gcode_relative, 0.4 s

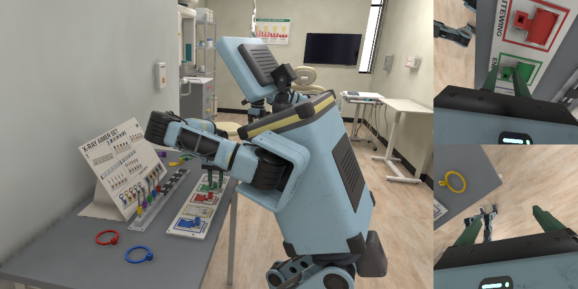R 384 -389 172, 0 1 -100, 1 -100 -1, 110. L 367 24 36, -1 1 -100, 94 33 0, 32. Base. Camera -206 967 605, 49 -81 -33, -85 -53 3

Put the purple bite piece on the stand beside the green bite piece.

T2 G91 G1 X-0.2 Y0.2 Z30.6
